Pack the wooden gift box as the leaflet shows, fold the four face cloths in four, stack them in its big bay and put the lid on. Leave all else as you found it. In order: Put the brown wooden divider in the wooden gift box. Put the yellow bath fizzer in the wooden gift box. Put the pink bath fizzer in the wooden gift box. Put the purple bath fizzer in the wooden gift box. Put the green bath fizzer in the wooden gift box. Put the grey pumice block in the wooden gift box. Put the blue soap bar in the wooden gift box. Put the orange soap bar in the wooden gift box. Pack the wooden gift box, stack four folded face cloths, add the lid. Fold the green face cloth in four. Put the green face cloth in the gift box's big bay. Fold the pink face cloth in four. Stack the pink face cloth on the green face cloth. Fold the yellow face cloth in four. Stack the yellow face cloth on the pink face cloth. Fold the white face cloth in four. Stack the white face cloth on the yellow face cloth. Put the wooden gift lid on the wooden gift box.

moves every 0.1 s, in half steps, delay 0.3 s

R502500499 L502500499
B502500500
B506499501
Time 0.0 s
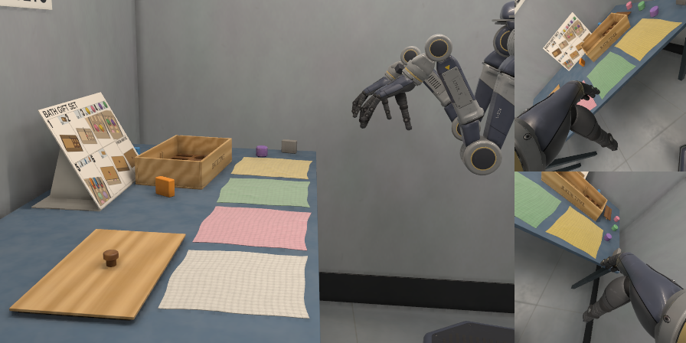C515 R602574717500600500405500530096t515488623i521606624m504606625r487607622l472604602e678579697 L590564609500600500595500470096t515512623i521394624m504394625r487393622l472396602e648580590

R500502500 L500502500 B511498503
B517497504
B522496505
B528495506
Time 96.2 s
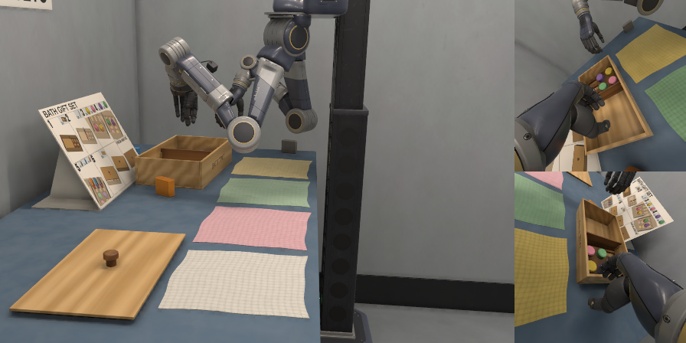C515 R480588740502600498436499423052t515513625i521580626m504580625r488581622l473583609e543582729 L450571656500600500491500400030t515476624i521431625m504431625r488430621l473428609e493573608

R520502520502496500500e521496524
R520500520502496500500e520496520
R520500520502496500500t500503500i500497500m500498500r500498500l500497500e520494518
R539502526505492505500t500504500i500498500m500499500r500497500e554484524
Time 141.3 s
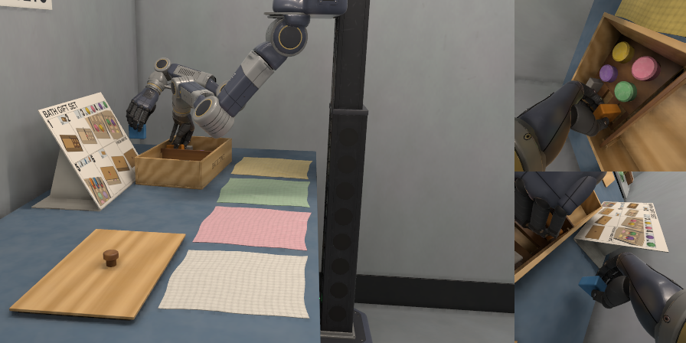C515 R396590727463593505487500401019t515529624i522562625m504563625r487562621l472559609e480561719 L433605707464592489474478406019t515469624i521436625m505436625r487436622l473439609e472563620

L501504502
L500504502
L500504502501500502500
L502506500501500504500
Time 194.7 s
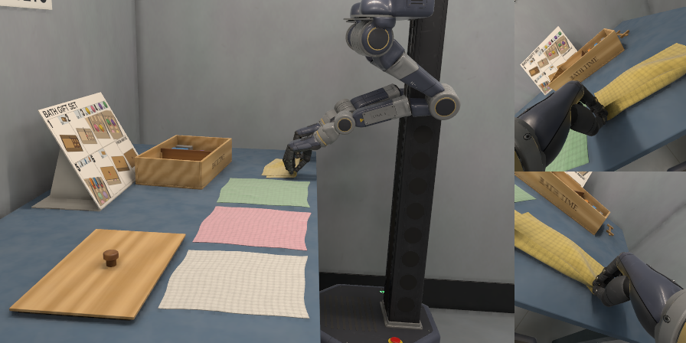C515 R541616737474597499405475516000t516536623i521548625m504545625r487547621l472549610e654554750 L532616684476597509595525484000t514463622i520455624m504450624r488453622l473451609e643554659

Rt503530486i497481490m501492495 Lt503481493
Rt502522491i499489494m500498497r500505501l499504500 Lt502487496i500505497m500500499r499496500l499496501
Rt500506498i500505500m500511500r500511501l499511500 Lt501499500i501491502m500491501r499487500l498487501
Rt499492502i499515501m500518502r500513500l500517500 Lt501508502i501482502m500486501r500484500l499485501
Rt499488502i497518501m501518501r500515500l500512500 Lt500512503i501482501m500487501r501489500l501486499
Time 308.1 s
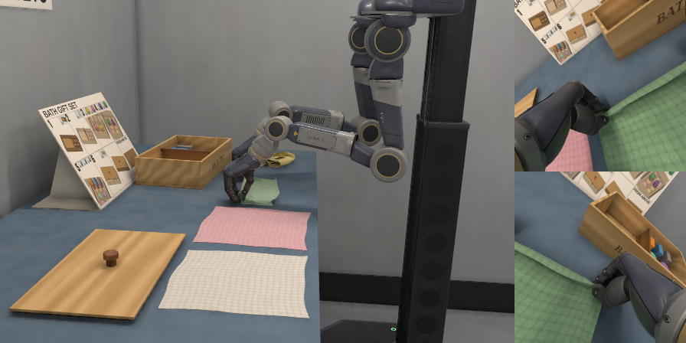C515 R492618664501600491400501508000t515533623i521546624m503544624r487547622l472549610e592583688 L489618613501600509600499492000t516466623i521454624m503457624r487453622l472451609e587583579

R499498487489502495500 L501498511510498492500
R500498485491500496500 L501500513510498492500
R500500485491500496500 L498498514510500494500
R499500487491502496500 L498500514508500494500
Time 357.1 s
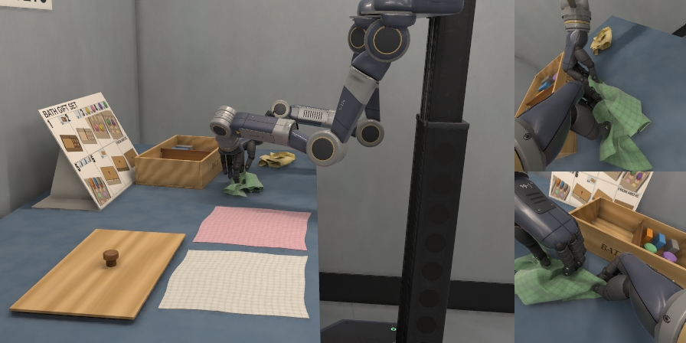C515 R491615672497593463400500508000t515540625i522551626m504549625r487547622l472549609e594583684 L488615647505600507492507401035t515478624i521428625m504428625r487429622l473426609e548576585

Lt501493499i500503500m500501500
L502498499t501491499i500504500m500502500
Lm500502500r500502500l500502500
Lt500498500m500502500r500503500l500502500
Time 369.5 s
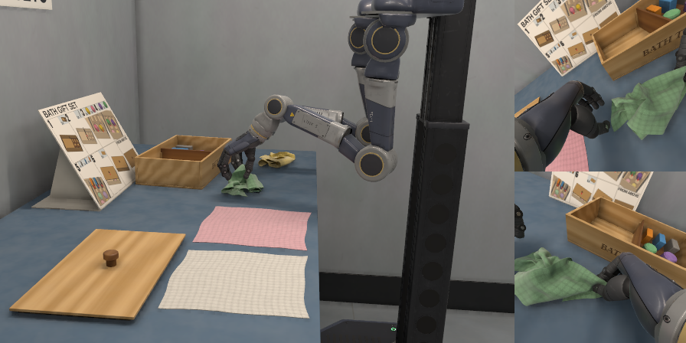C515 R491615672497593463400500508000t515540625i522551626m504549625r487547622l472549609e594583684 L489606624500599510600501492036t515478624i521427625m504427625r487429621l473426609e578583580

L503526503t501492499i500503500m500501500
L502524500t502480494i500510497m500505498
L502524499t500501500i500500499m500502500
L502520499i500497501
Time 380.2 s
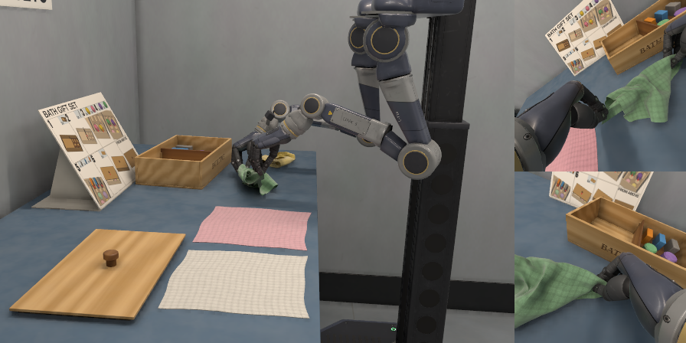C515 R491615672497593463400500508000t515540625i522551626m504549625r487547622l472549609e594583684 L506599616487598511599514492000t515458624i522452625m506450625r487453622l472451609e603578572

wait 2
Rt503528486i498484493m500496497r500504500l499504501
Rt501507496i499503500m500508500r500511501l498513501
Rt500488500i500515500m500516501r499519500l499519500
Rt500483500i502517500m500514500r500514500l501519500
Rt500480501i502518499m500515501r501508499l502510499
Rt500490500i501507499m500508500r501506500l501505499
Rt500498500r500505500
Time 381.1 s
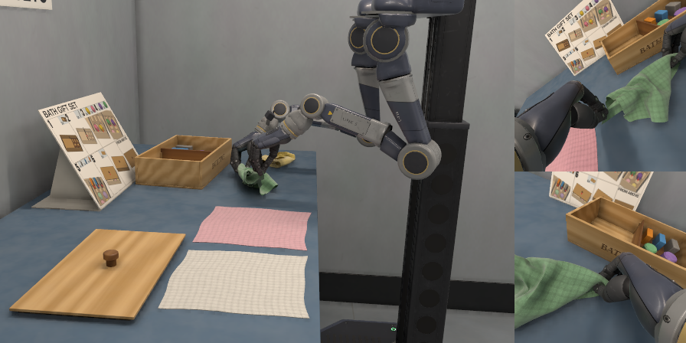C515 R491615672497593463400500508001t515541623i520556626m504556625r487557622l471560610e594583684 L506599616487598511599514492000t515458624i522452625m506450625r487453622l472451609e603578572

Rr500504500
hold
Rm500499500 L500500500
R502500499
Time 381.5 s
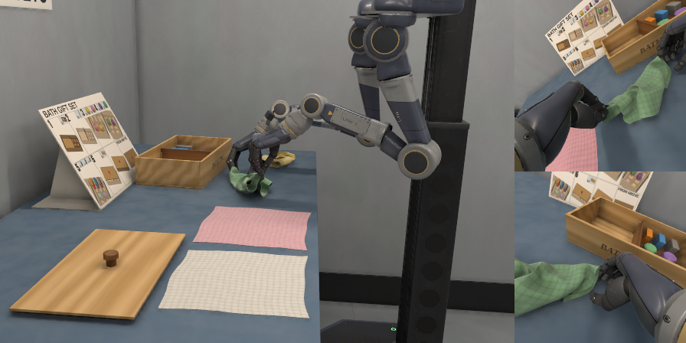C515 R491615672497593463400500508032t515523624i521571625m504570625r488568622l472571609e594583684 L506599616487598511599514492000t515457624i522452625m506450625r487453622l472451609e603578572

hold
R500498500 L502500499
L502498500
hold
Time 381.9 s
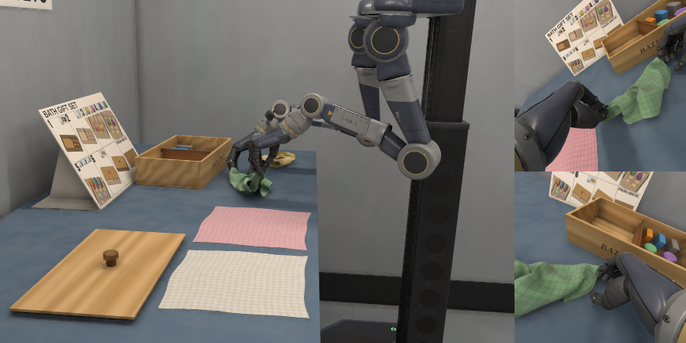C515 R491615672497593463400500508030t515524624i521570625m504569625r488570622l472572609e594583684 L506598616487598511599514492000t515457624i522452625m506450625r487453622l472451609e603579572

hold
R501498502
R503492505500500502500 L500500498
R503484511497500503500
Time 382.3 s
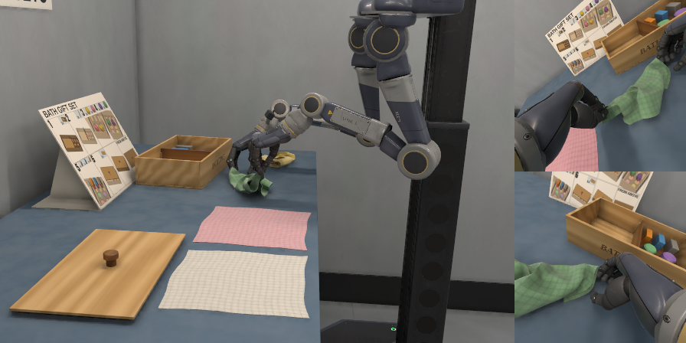C515 R491615672497593463400500508030t515524624i521570625m504569625r488570622l472572609e594583684 L506598616487598511599514492000t514457624i522452625m506450625r487453622l472451609e603579572

R504476517497500503500 L502500500
R502470523497500505500 L502498500
R504470524497500505500t500497500i500503500m500504500r500503500l500503500 L500496500
R505472522495500505500t500490500i500509500m500510500r500510500l500510500 L499486504501500504500
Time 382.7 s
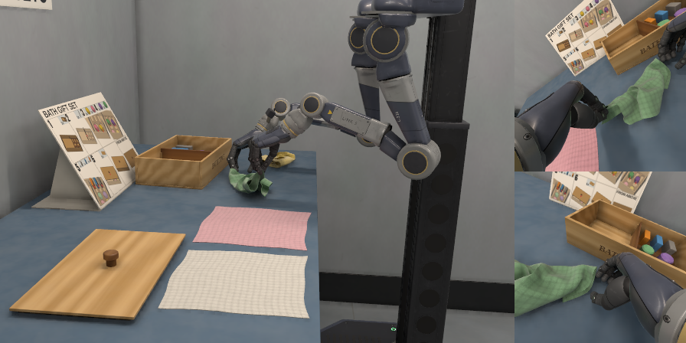C515 R491613673496592462400499508030t515524624i521570625m504569625r488570622l472572609e594583684 L506598616487598511599514492000t514457624i522452625m506450625r487453622l472451609e603579572

R508476518495500505500 L496472507502500509500
R512480519495500505500 L495462511501500511500
R517486515493498504500 L495456513501500511500
R519490513493498504500 L493454513501500511500
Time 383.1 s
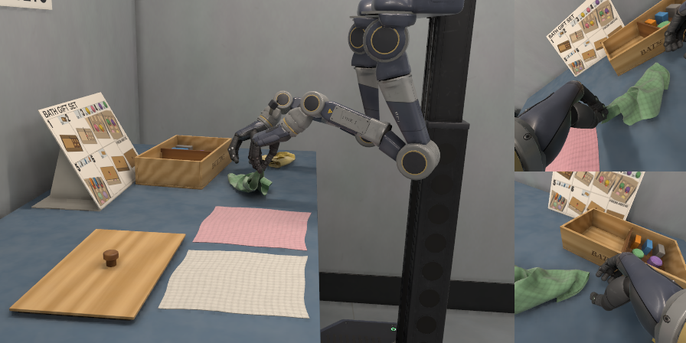C515 R491606678493591459400496508037t515521624i521573625m504573625r488573622l472575609e594583684 L505596617485598512598516492000t514457624i522452625m506450625r487453622l472451609e603579573

R522490512493500504500 L493454513501500513500
R521490514493500504500 L493454513501500513500
R521490514493498504500 L495454513501500513500
R519490513493498504500e501498480 L494454515501500513500
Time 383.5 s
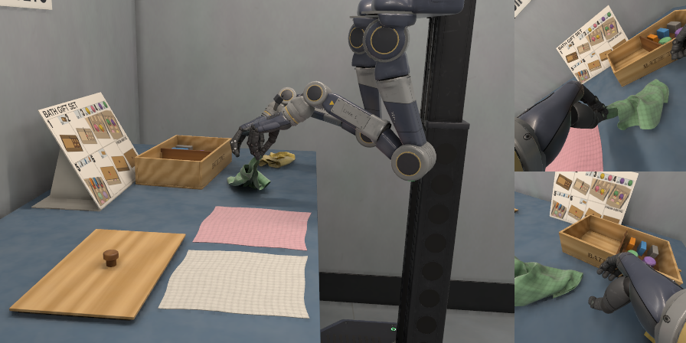C515 R495602681490589455401492508049t515514624i521579625m504579625r488580622l472581609e596582681 L504587619478597513597523492000t514457624i522452625m506450625r487453622l472451609e599580573

R519492513493500504500 L495454513501500511500
R519492513493500504500 L493454513501500511500
R522490512493498502500 L493454513499500510500
R520490511493498502500 L495454511499500510500
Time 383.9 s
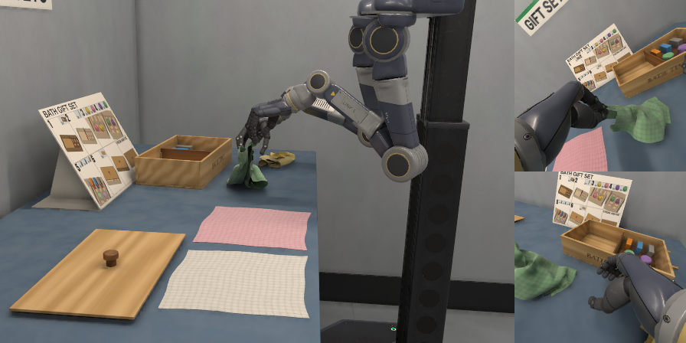C515 R499599684487586450401489508049t515514624i521579625m504579625r488580622l472581609e597582676 L502576622468594513594533493000t515457624i522452625m506450625r487453622l472451609e594581574

R515492512495500503500 L497454512502500509500
R511496507495500503500 L495454511502500509500
R505500503 L495454513499500510500
R504500501 L495452513499500510500
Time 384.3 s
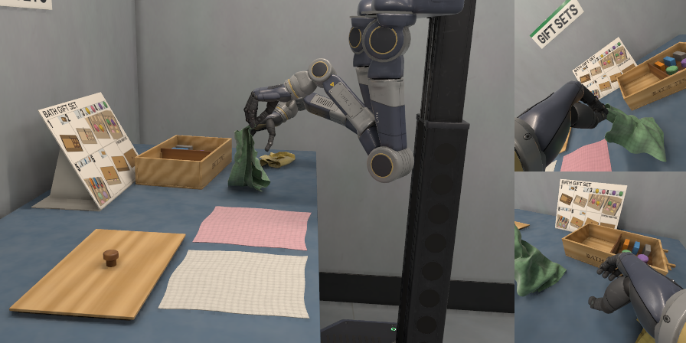C515 R503597687485582445401487508049t515514624i521579625m504579625r488580622l472581609e597581673 L500565625461591513591540493000t514457624i522452625m506450625r487453622l472451609e586583576

L495452511502500509500
R502500499498500500500 L495454511502500509500
R502500499 L495456511500500508500
L496462509500500508500
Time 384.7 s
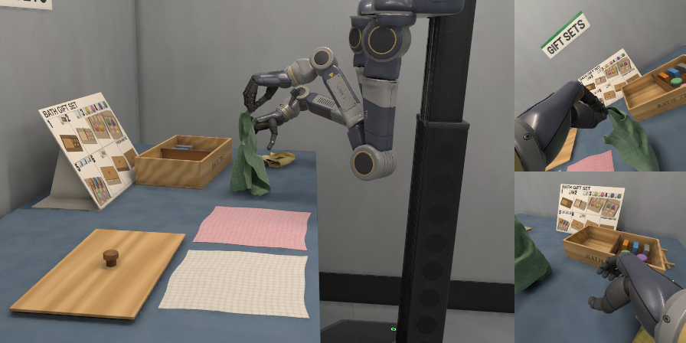C515 R504596688484581444401486508049t515514624i521579625m504579625r488580622l472581609e597581672 L498554628455588514588547493000t514457624i522452625m506450625r487453622l472451609e575583580

L498472508500500506500
L501484504
hold
hold
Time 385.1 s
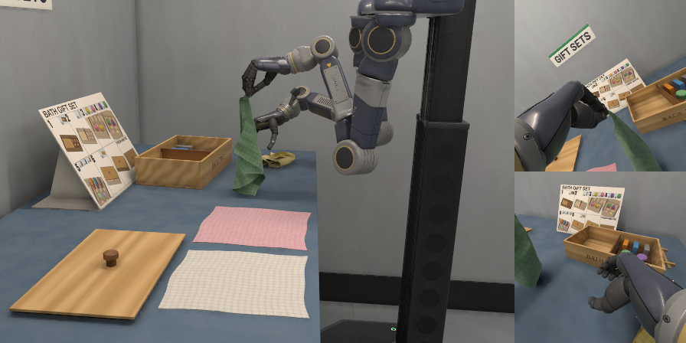C515 R505596688484580443401486508049t515514624i521579625m504579625r488580622l472581609e597581672 L496545630449585514585552493000t514457624i522452625m506450625r487453622l472451609e565581585

L500502500
hold
hold
hold
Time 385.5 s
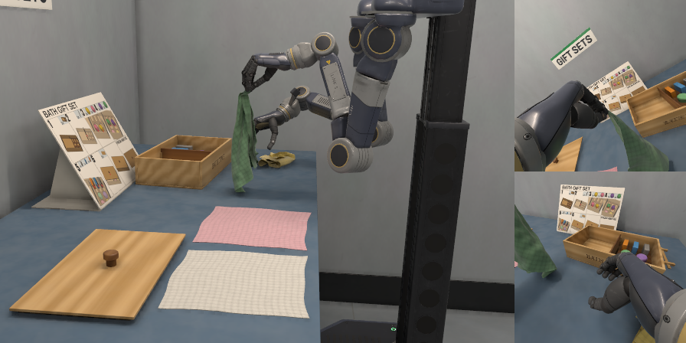C515 R505596688484580443401486508049t515514624i521579625m504579625r488580622l472581609e597581672 L496542631448584514585553493000t514457624i522452625m506450625r487453622l472451609e563581587

hold
hold
hold
hold
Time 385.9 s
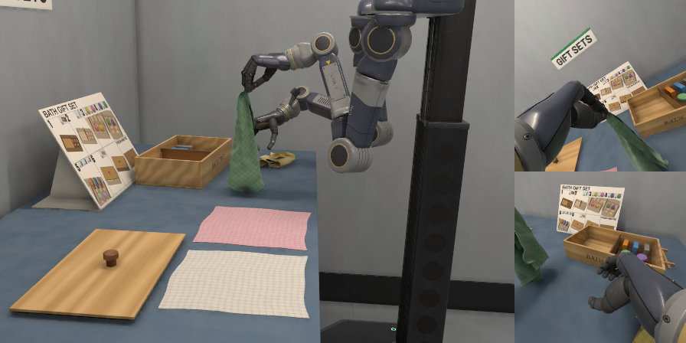C515 R505596688484580443401486508049t515514624i521579625m504579625r488580622l472581609e597581673 L496542631448584514585553493000t514457624i522452625m506450625r487453622l472451609e563581587

hold
hold
hold
hold
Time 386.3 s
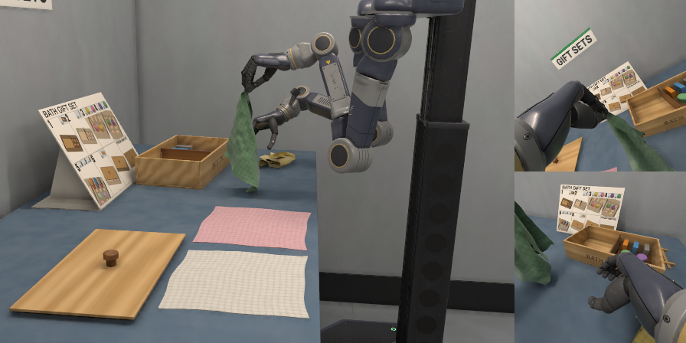C515 R505596688484580443401486508049t515514624i521579625m504579625r488580622l472581609e597581673 L496542631448584514585553493000t514457624i522452625m506450625r487453622l472451609e563581587

hold
hold
hold
hold
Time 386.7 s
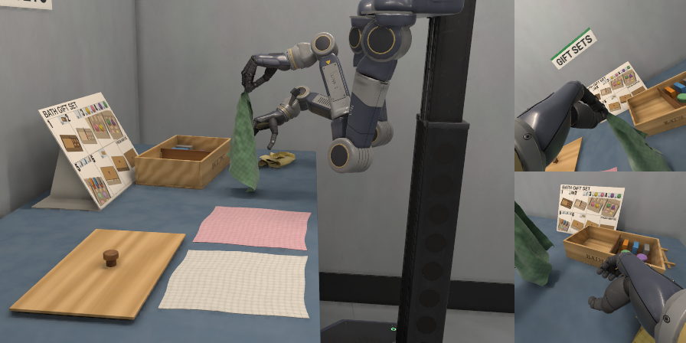C515 R505596688484580443401486508049t515514624i521579625m504579625r488580622l472581609e597581673 L496542631448584514585553493000t514457624i522452625m506450625r487453622l472451609e563581587

hold
hold
hold
hold
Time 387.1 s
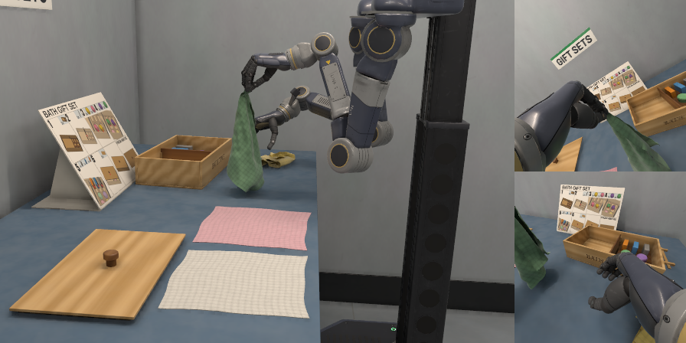C515 R505596688484580443401486508049t515514624i521579625m504579625r488580622l472581609e597581673 L496542631448584514585553493000t514457624i522452625m506450625r487453622l472451609e563581587

hold
hold
hold
hold
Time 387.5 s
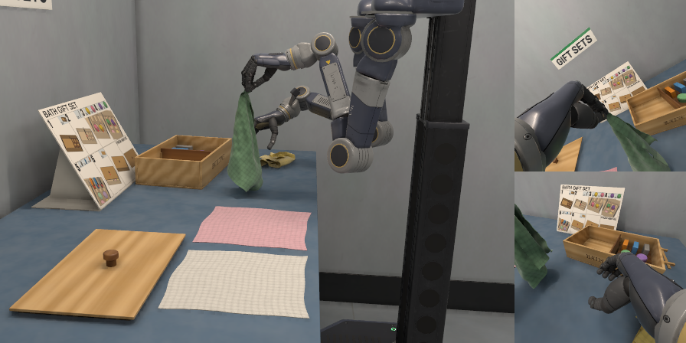C515 R505596688484580443401486508049t515514624i521579625m504579625r488580622l472581609e597581673 L496542631448584514585553493000t514457624i522452625m506450625r487453622l472451609e563581587

hold
hold
hold
hold
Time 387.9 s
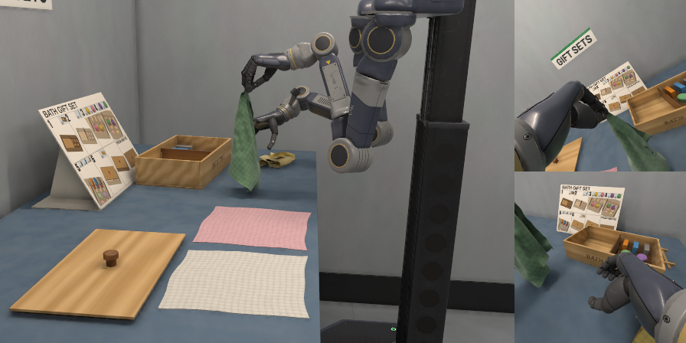C515 R505596688484580443401486508049t515514624i521579625m504579625r488580622l472581609e597581673 L496542631448584514585553493000t514457624i522452625m506450625r487453622l472451609e563581587

hold
hold
hold
hold
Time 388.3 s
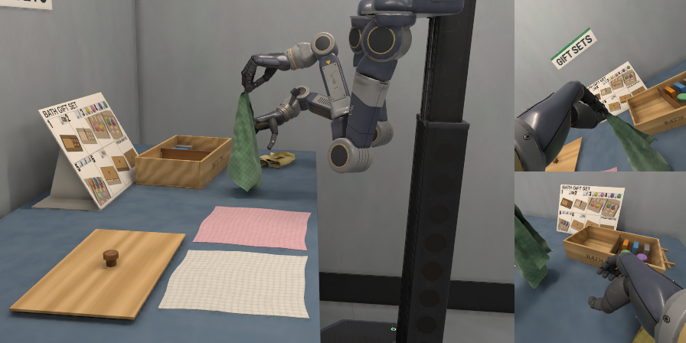C515 R505596688484580443401486508049t515514624i521579625m504579625r488580622l472581609e597581673 L496542631448584514585553493000t514457624i522452625m506450625r487453622l472451609e563581587

hold
hold
hold
hold
